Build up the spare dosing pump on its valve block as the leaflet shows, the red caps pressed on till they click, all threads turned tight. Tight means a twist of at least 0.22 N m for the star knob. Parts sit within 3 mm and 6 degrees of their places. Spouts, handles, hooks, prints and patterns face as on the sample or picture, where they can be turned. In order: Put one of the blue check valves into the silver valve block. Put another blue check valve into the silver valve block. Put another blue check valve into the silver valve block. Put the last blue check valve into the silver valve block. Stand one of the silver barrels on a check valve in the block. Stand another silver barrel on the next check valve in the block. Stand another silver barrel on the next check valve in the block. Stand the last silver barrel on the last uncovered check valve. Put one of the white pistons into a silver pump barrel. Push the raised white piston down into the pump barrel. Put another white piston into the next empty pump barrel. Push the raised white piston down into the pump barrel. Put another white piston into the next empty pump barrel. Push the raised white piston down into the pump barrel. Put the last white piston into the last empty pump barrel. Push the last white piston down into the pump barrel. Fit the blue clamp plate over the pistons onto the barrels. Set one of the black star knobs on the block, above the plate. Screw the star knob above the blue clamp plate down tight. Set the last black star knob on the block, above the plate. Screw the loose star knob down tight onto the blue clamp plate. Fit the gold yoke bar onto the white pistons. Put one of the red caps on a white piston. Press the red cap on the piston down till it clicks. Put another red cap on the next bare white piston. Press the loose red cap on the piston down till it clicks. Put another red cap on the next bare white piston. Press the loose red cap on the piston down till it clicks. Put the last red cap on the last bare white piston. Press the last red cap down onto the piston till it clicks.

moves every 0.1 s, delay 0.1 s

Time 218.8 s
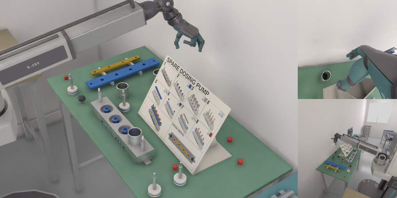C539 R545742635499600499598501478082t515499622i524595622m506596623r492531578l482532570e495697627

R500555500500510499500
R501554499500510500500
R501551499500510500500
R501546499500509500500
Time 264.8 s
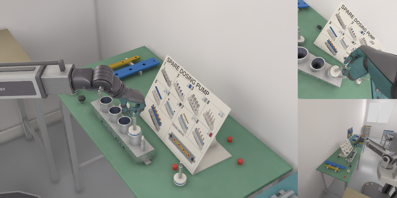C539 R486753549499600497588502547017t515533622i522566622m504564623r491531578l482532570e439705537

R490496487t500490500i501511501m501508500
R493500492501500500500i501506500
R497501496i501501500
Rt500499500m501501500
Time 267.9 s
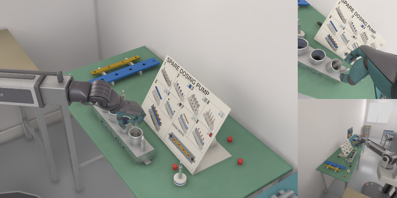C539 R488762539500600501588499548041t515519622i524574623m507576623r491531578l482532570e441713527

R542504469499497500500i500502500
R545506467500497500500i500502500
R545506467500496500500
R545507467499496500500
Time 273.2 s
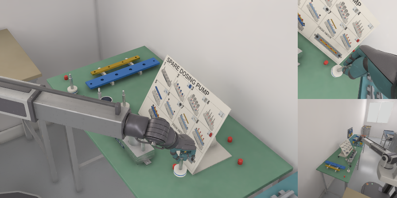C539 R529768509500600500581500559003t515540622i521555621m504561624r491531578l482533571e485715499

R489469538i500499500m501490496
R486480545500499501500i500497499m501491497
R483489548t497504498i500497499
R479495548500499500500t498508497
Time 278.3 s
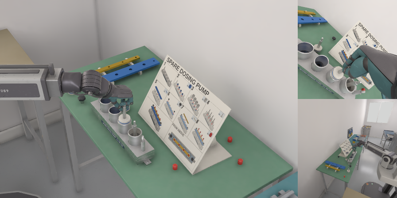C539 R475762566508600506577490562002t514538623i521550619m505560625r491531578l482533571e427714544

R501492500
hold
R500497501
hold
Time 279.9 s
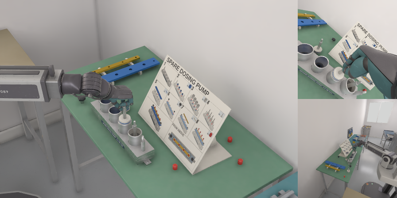C539 R475762566508599510578488562001t514539623i521550619m505561625r491531578l482533571e427716543

R501507501
R501506500
hold
hold
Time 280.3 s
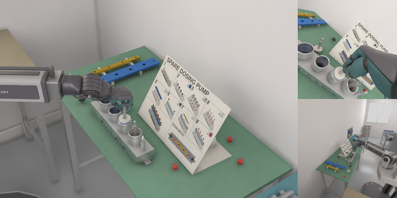C539 R475764566508599510578488562000t514540623i521550620m505560624r491531578l482533571e427717543

hold
R501501500t499500500m500496499
R501500500t500499500i500499500m499500500
R501500500i500501500m500501500
R501499500
R501493500499500501500t500499500i500502501m500501500
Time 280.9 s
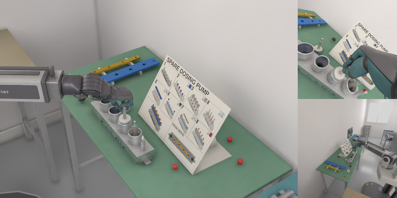C539 R475763566508599509577488562002t514539623i521550620m504561625r491531578l482533571e427717543

R501486500498500502500i500502501m500501500
R501477500497500503500t500495499i500505501m500504499
R500471499496500504500t500491499i501511502m501506499
R497476493495500504500t500489499i502515502m501508498
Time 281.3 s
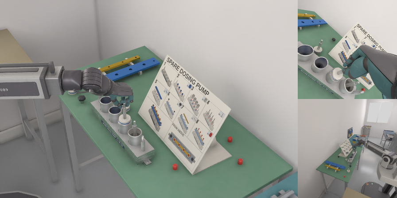C539 R475756566505600506578493562008t514536622i521554621m504564624r491531578l482533571e429708544

R493486487496500503500t500488500i502517502m501509499
R493494486497500502500t501489500i502515500m501510499
R495499489498500502500t501492500i501510500m501507500
Ri500504500m501503500
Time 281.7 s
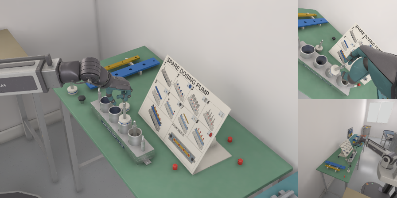C539 R472750561501600501578499562037t515522622i523574623m506575623r491531578l482533571e428703542

Ri500501500
Rt500499500m500499500
R501500500
R501500499
R502502496
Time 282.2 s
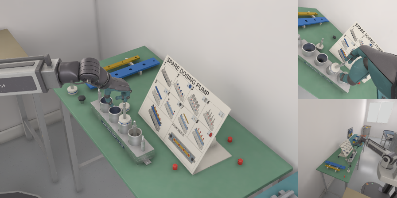C539 R472750560500600500578500563042t515519622i523576623m506576623r491531578l482533571e428703541

R503503492
R503503494
R502503498
R501505500
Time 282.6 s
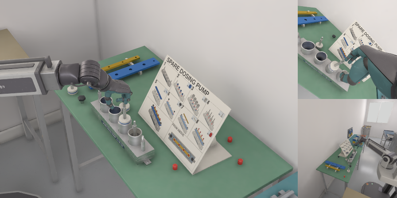C539 R472751557500600500578500563042t515519622i523576623m506576623r491531578l482533571e428704539

R500507501
R500509502
R499513504
R499516505
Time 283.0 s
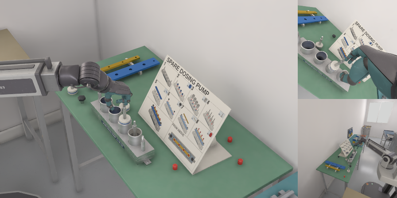C539 R472753558501600501578499562042t515519622i524577623m506576623r491531578l482533571e428706540

R499517504
R499518502
R500519501
R501519500i500498500
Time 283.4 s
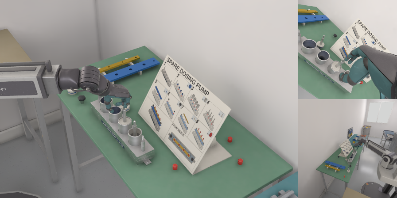C539 R471759559501600501578498562042t515519622i524577623m506576623r491531578l482533571e427711541

R501518500
R501515500i500497500
R501512500
hold
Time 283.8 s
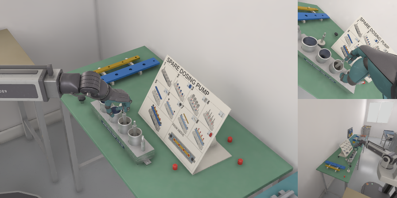C539 R472763560502600502578498562042t515519622i524577623m506576623r491531578l482533571e427714540

hold
R501506502i500497500
R500501505
R500499516
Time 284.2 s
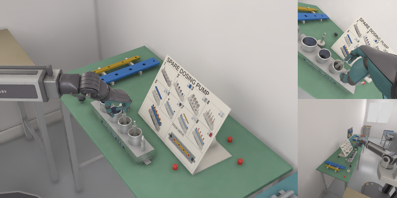C539 R472763560502600502578497562042t515519622i523575623m506576623r491531578l482533571e427714541

R500498528
R501499539499501501500i500501500
R502502545
R502505549500502500500i500502500
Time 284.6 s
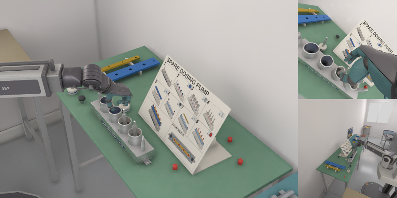C539 R472762573500600500579500562041t515519622i524575623m506576623r491531578l482533571e428713554

R501507550
R501508550500501500500
R502509548500501500500
R502509544501502500500
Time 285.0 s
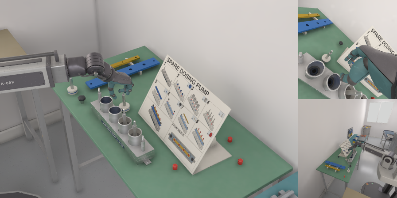C539 R472765592500600499580501560042t515519622i524576623m506576623r491531578l482533571e428715568

R501509538
R501510530
R501512522
R501511512
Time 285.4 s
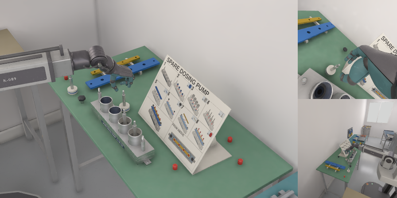C539 R472770610500600500581500559042t515519622i524576623m506576623r491531578l482533571e429719583

R501509504
R501505501
R501502500
hold
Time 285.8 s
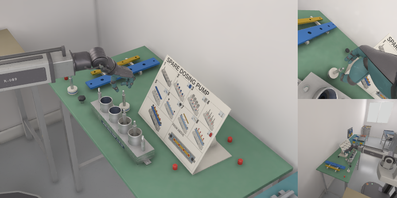C539 R472773612500600500581500559042t515519622i524576623m506576623r491531578l482533571e429721584

hold
R500506500t500502500i500499500m500498500
R500512500t500505500i500496500m500495500
R500516500m500495500
R501517499t500504500i500496500m500495500
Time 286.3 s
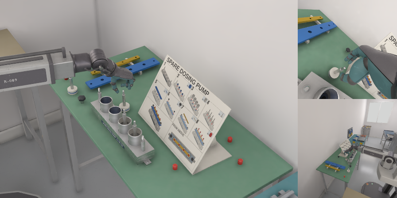C539 R472776612500600500581500559036t515522622i524574623m506573623r491531578l482533571e429725584

R501516499t500504500i500496500m500495500
R501513500t500504500i500496500
R500510500i500496500
R501506500t500503499i500499500m500498499r500500499l501500500
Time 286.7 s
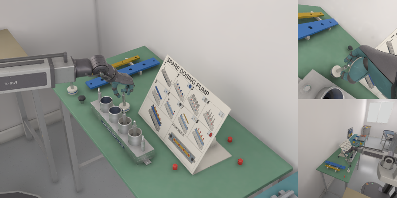C539 R472782612500600500581500559027t515527622i524569623m506567623r491531578l482533571e429730584

Rt500510497i499496499m500495498r500499497l501499498
R501501500t500501500i500501500m500499500r500500499l501500500
Rt500505499i500497500m500497500r500500498l501500499
Rt501510497i499494499m500495499r500499496l501499497
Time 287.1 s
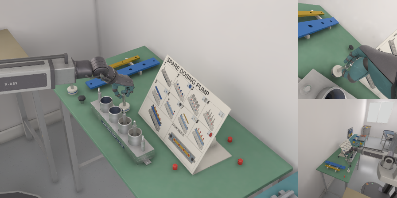C539 R472783612500600500581500559018t515533620i523566622m506564622r491531577l482532569e429730584

Rt501504501i498496500m498496500r500500501l500500501
Rt501506501i498496499m498496500
Rt500504502i499496499m498496500
Rt499504502i500496499m499496500
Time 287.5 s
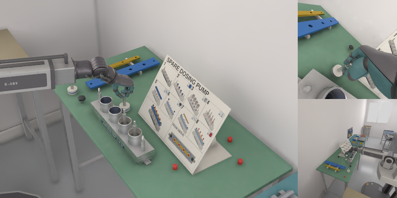C539 R472784612500600500581500559009t516537621i522562622m504560622r491531578l482532570e429730584

Rt498504502m499496500
Rt498507500m500496500
Rt499508498i499497499m500496500
Rt499506497m501495499
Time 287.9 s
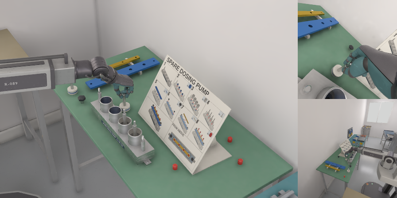C539 R472783612500600500581500559006t515539624i522561622m503558623r491531578l482532570e429730584

Rt497500498
Rt496495499i500496499
hold
Rt499506498
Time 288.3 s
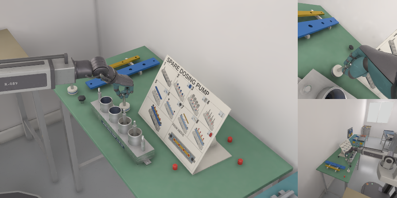C539 R472783612500600500581500559008t513535623i521559621m504556623r491531578l482532570e429730584

Rt502512496m500499500
R500499500t504517495i500498500
R500494500t504518494
R501487500t504518494
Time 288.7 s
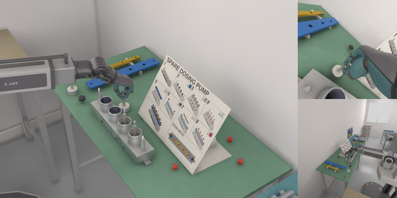C539 R472783612500600500581500559005t513538622i522561622m504556623r491531578l482532570e429730584

R501478500500498500500
R501469500500496500500
R500460498499493501500
R499454495499491501500
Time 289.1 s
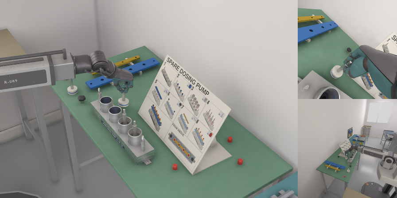C539 R472774612500600500579500561003t514543622i523564623m504556624r491531578l482532570e429723584

R498453486500490501500
R496458476500490501500
R493471464500490501500
R491486457500491501500
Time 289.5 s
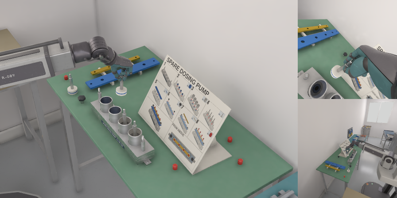C539 R471755606499600499570501572003t514543622i523565623m504556624r491531578l482532570e431706577

R492497457499491501500
R493505461499492501500
R495511470499494501500
R496514480499495501500
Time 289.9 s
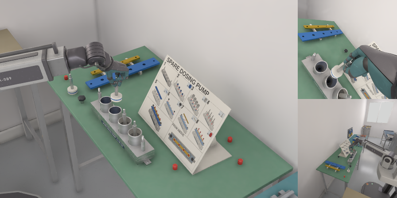C539 R467752588499600499559502580003t514543622i523565623m504556624r491531578l482532570e430704561

R499513489
R500510496
R501506500
hold
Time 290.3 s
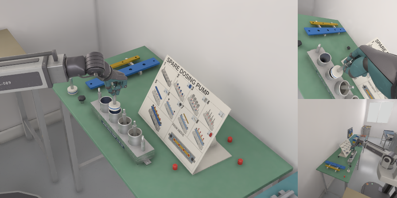C539 R466757582498600498556503583003t514543622i523565623m504556624r491531578l482532570e430708556

hold
hold
R500500499502500499500
R499501498503500498500
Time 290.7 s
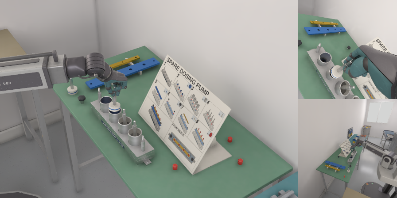C539 R466758582498600498556502583003t514543622i523565623m504556624r491531578l482532570e429709556

R499501498503500498500
R499501498503500498500
R499501498504500497500
R499501498504500498500
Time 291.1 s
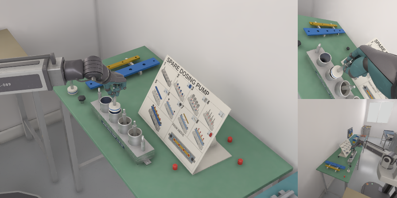C539 R465758582501600503556497583003t514543622i523565623m504556624r491531578l482532570e428710554

R500502499502500499500
R501504500
R501505501
R501506500
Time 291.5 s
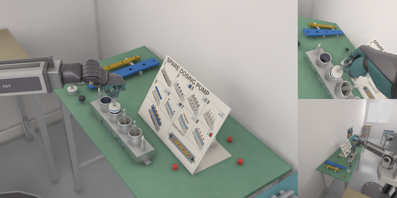C539 R465760581503600506556493583003t514543622i523565623m504556624r491531578l482532570e426713552

R501506500
R500506500
R501508500
R501508500
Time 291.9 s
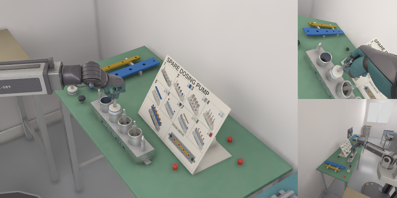C539 R465761581504600506556493583002t514544622i523565623m504556624r491531578l482532570e426714552

hold
Rt499490501i499491498
R501505500t499488502
R501505500t499487502
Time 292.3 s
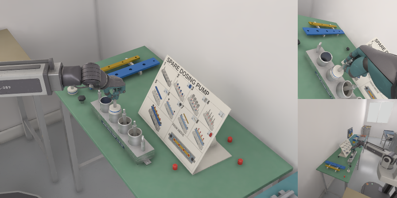C539 R465762581504600506556493583003t514542621i523566623m504554623r491531578l482532570e426715552

Ri499495499m500503501
Rt500501500m500505502
Rt501506499i499495499
Rm500504502
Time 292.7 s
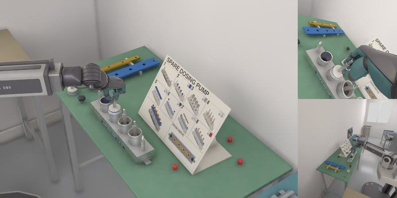C539 R465763581504600506556493583009t513534622i523564623m504554622r491531578l482532570e426715552

Rt500504500i499493499
Rt500502500
hold
Rt500503499m500501500
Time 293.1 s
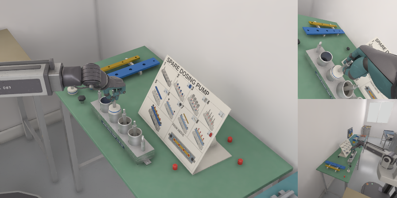C539 R465763581504600506556493583006t514538622i523562623m504556623r491531578l482532570e426715552

R501501500t501505499m500499500
R501497500t502507499m500497499
R501493500t502509498
R501492500t503511496m501497499
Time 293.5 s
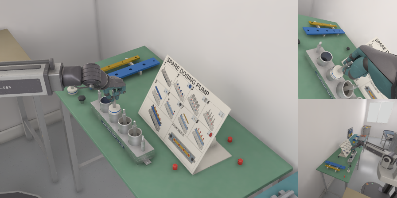C539 R465762581503600506556493583006t514538623i523561623m504556624r491531578l482532570e426714552

R500492500t502510496m501497499
R500493500
hold
hold
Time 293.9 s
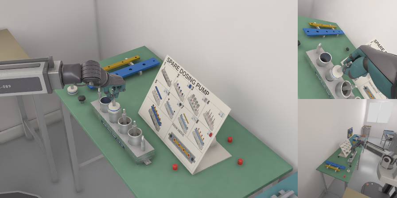C539 R465760581503600506556493583005t514539623i523561623m505555624r491531578l482532570e426712552

hold
hold
hold
R502500500501500499500
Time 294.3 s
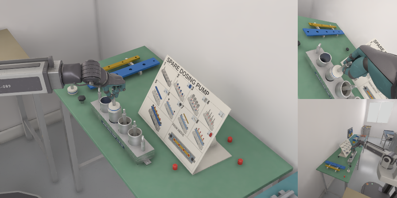C539 R465759581503600506556493583005t514539623i523561623m505555624r491531578l482532570e426712552

R502501499502500499500
R502501499502500499500
R501502500
R501503501
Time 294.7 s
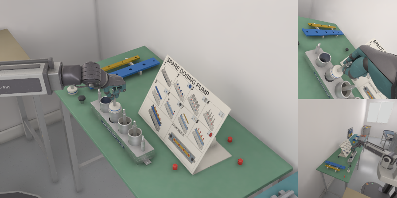C539 R465760581505600508555491583005t514539623i523561623m505555624r491531578l482532570e426714551

R501506501
R501508500
R501509500t500502499
R501509501t500503499i499494499
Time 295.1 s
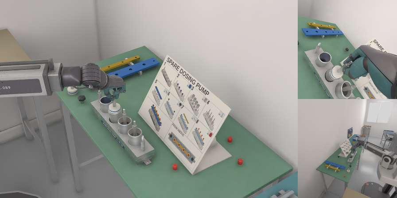C539 R465762581505600508556490583004t514538623i523561623m505554623r491531578l482532570e426715551

R502509501t501505498
Rt501510497i499494499
Rt502514495i499494498m500498499
Rt503517494i499493498
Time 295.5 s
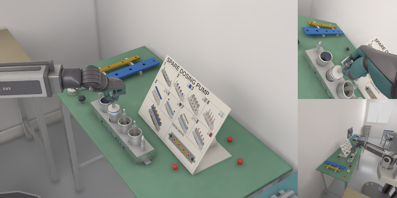C539 R465764581505600508556490583005t514536623i522560622m505553623r491531578l482532570e426716551

hold
hold
R502498500
R502494500
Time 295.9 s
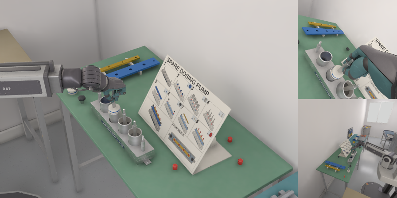C539 R465763581505600508556491583003t514538622i522561623m505551622r491531578l482532570e426716551

R501491501
R500491501
R500494500
hold
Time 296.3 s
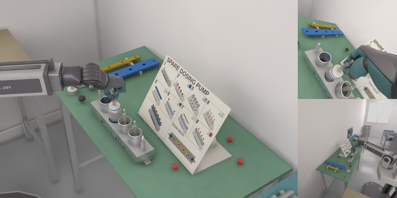C539 R465761581505600508555491583003t513539622i522562623m505551622r491531578l482532570e426714551

hold
hold
hold
hold
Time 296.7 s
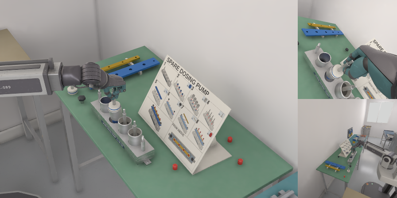C539 R465760581505600508555491583003t513539622i522562623m505551622r491531578l482532570e426714551

R501501500501500500500
R502503500
R502503500
R501503500
